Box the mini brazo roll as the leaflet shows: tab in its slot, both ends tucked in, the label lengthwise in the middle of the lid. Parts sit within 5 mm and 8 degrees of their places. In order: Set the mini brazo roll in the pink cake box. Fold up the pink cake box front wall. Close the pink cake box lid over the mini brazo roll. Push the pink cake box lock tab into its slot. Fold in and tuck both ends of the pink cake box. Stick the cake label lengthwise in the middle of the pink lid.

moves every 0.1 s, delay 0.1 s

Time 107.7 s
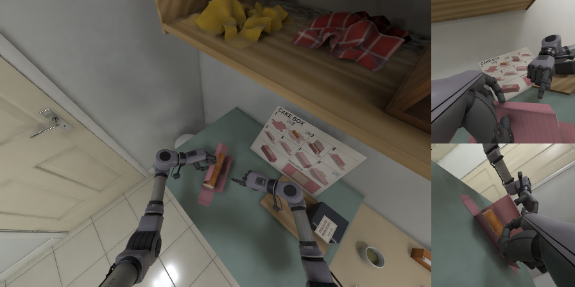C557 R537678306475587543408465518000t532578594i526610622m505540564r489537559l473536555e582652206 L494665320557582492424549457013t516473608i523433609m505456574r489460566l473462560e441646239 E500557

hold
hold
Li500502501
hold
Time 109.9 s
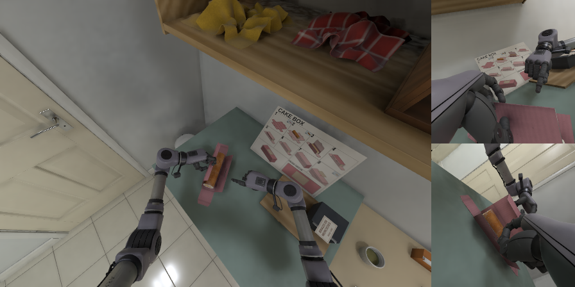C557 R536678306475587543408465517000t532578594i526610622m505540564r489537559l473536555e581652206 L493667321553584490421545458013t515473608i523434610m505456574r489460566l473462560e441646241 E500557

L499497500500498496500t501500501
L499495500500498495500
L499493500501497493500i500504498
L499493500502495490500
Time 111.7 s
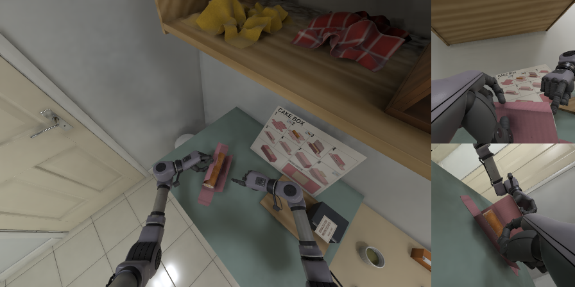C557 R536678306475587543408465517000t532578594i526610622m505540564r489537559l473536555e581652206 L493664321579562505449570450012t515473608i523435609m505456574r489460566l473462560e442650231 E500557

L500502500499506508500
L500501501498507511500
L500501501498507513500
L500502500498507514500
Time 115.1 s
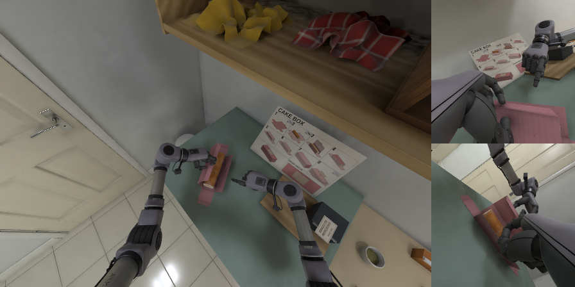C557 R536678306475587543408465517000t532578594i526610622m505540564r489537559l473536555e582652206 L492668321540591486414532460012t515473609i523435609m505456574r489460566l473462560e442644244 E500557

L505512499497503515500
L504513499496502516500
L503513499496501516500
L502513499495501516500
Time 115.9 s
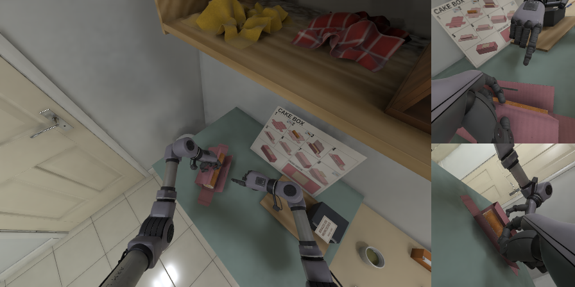C557 R536678306475587543408465517000t532578594i526610622m505540564r489537559l473536555e581652206 L494678320499597474408489462013t515473608i523434610m505456574r489460566l473462560e452640250 E500557

hold
hold
Li500501500
hold
R500501501502499500500 L499499500501500498500t501500501
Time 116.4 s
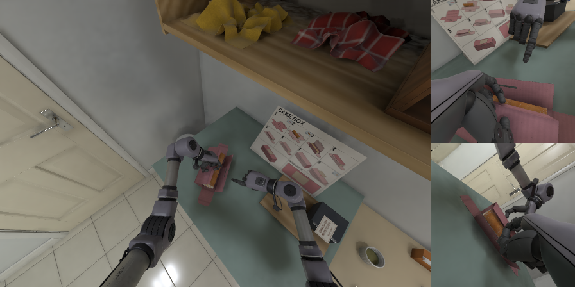C557 R536678306475587543408465517000t532578594i526610622m505540564r489537559l473536555e581652206 L494679320496596473409486462013t515473608i523434610m505456574r489460566l473462560e453639250 E500557

R500502502504497499500 L498496500502500495500
R501503502508494498500 L496493501503500490500
R501504504511491497500 L494490502504500486500
R501504504512489497500 L492488502505499484500t500499500
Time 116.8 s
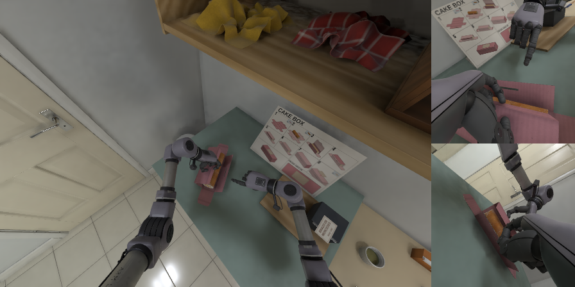C557 R537679307474584548407465510000t532578594i526610622m505540564r489537559l473536555e581652207 L493677320504597476408494462013t516473609i523434610m505456574r489460566l473462560e450640249 E500557

R501504505513489497500 L492488502505499483500
R501504504513489497500 L492489502504498482500i500501499
R500504504513489497500 L491490503504497482500
R500503504513489497500 L490491503503497482500
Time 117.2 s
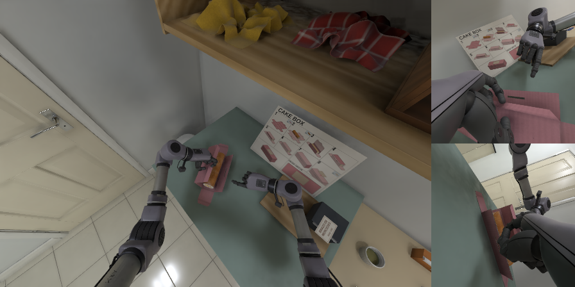C557 R537680309469575558406469488000t532578594i526610622m505540564r489537559l473536555e580652209 L491671321528594483410520461012t516473609i523434610m505456574r489460566l473462560e443643246 E500557

R500503504512489497500 L489491503503497482500
R500503504512489497500 L488491504503495482500
R499503505513489497500 L486491504503494483500t500502499i500498500
R498502504513489497500 L482492505503495487500t499503500i500497501
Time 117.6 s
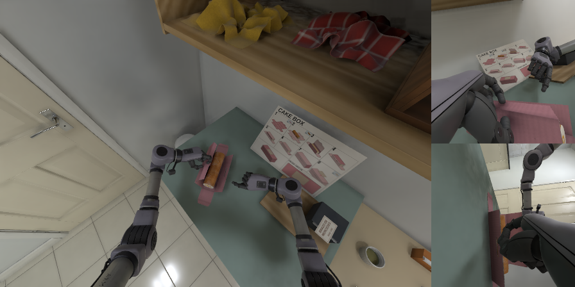C557 R537681311461564566408478467000t532578594i526610622m505540564r489537559l473536555e580652212 L487667323553584490421544458012t516473609i523435609m505456574r489460566l473462560e436644243 E500557

R497501504513489497500 L480494507502497490500t500502500
R497501504512490497500 L479497507t500504500i501496500
R497502504512490497500 L479499507500499498500t500502500i500499500
R496505504510491497500 L479501507t500504500i500496500
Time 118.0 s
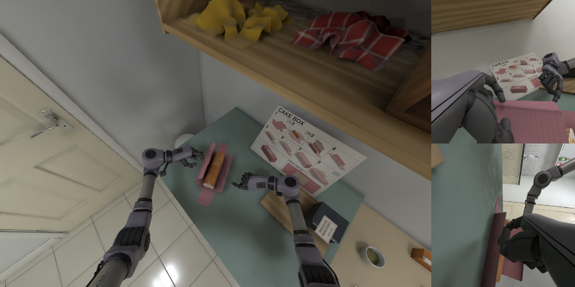C557 R535681313452552571415490449000t532578594i526610622m505540564r489537559l473536555e579651216 L479664326565576495431557455017t516476608i523431610m505456574r489460566l473462560e431644242 E500557

R495509504508493497500 L481504507500499500500t500502500i500498500
R492514505 L486506506499496500500t500505500i500495500
R490517506501499500500 L491507504498492500500t500501500i500499500
R492513505 L495509502497488501500t500504500i500496500
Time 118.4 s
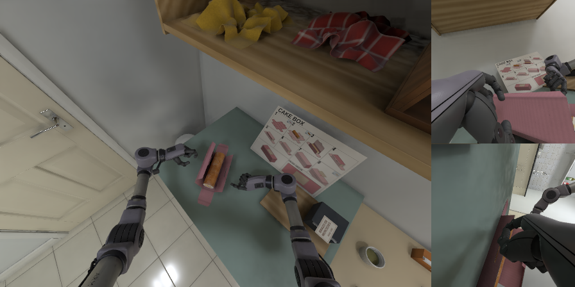C557 R532685315446545571420500440000t532578594i526610622m505540564r489537559l473536555e576651220 L471665329566575497433557453022t515480608i523427610m505456574r489460566l473462560e427642244 E500557

R495508504 L498510501496484501500t500501500i500499500
R498504502 L500512501496483500500t500504501i500496501
L501513501496482499500t500501500i500499500
L501513501496482500500t500504502i500496502
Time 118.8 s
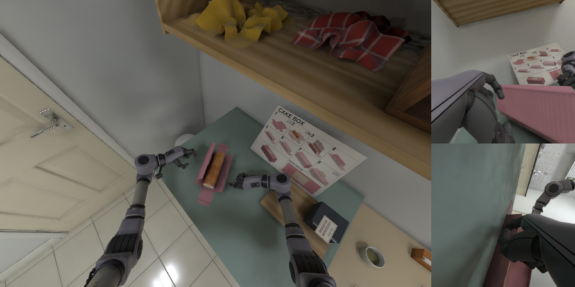C557 R530689317446545571420500440000t532578594i526610622m505540564r489537559l473536555e573651223 L469670330565576506444553436027t515483609i524424610m505456574r489460566l473462560e426646236 E500557

L501513500495483500500t500501500i500499500
L502514501495483500500t500504504i500496504
L502514501496482500500t500502502i500498502
L502513501496482500500t500505507i500495506
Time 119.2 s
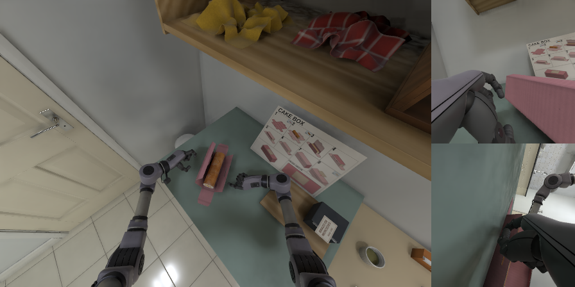C557 R530689317446545571420500440000t532578594i526610622m505540564r489537559l473536555e573651223 L469676331562576518464548420032t515486610i524421612m505456574r489460566l473462560e429650226 E500557

L502513501496483500500t500503504i500499502
L502513502496484500500t500504505i500497505
L502513502496484500500i500499502
L501508501498488500500t500504505i500496506
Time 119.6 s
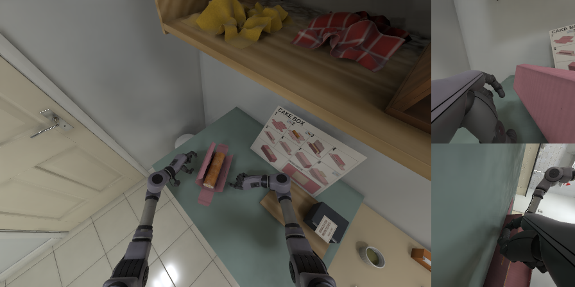C557 R530689317446545571420500440000t532578594i526610622m505540564r489537559l473536555e573651223 L470682332556578528486542410039t515491617i524417617m505456574r489460566l473462560e433653219 E500557

L501505500499492500500t500505506i500497506
L500502500t500509505i500494505
Lt500510502i501490502
Lt500509501i501489501
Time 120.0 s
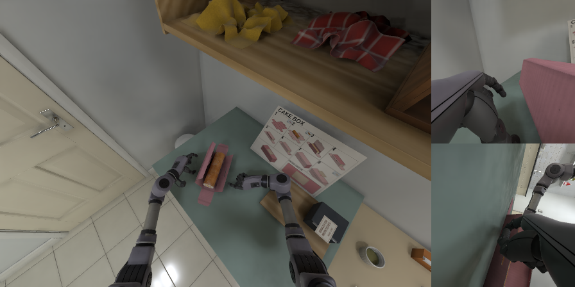C557 R530689317446545571420500440000t532578594i526610622m505540564r489537559l473536555e573651223 L470684333552578534499540408049t515498624i524411625m505456574r489460566l473462560e436654216 E500557

Li501492500
Lt500504500
R499500500 Li500499500
R497500501 L502501500500500501500
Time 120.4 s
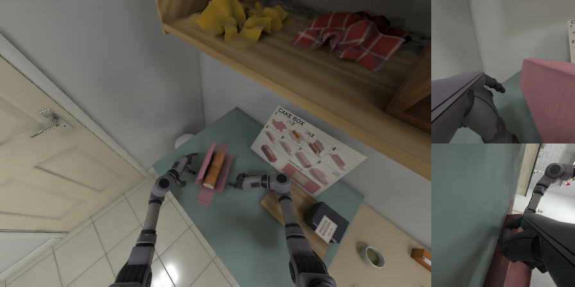C557 R530689317446545571420500440000t532578594i526610622m505540564r489537559l473536555e573651223 L470684333552578533498540408065t515508624i525399626m505456574r489460566l473462560e436654216 E500557

R495500503 L505502499
R491500506 L509502497
R486500508 L512502496501500501500
R484499509 L513503496501501502500
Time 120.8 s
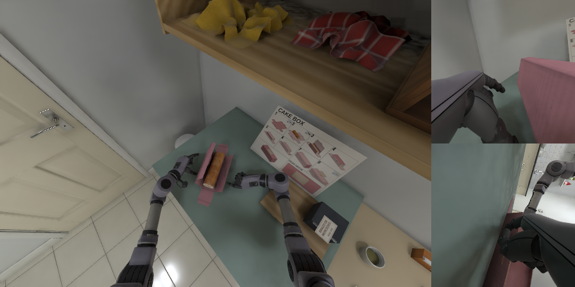C557 R527689318446545571420500440000t532578594i526610622m505540564r489537559l473536555e571651224 L472685332552579533498540408066t515509624i525399626m505456574r489460566l473462560e437654215 E500557

R485499509 L513503496502501502500t500501500i500499500
R490499506 L513501495504500503500
R495498502 L512499495505500505500
R498497500 L510498495506501506500
